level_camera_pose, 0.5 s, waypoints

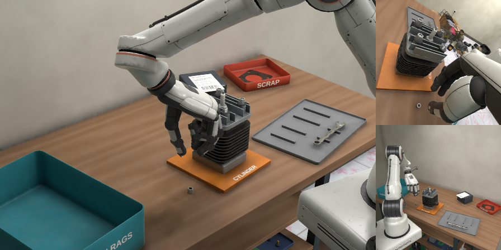R 26 771 1264, -1 100 -1, 95 1 32, 22, tips 21 45 177, 34 89 178, 9 89 178, -14 57 94, -30 55 85. Base. Camera 904, 1 49 87, 100 -2 0
R507693566499600499595501532022t500500500i500500500m500500500r500500500l500500500 B500500500

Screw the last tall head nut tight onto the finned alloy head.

R507712566499600499580501560022t500499500m500500501r500500499
